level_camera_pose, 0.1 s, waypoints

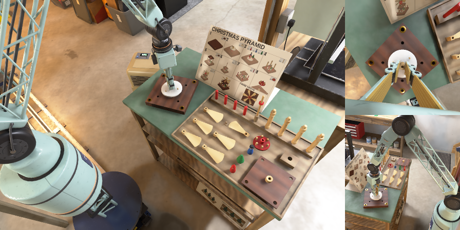R -120 820 788, 1 100 0, 26 0 -97, 20. Base. Camera 903, -11 81 58, 99 13 0
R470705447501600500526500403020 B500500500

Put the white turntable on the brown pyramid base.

R470706447500600500526500403010
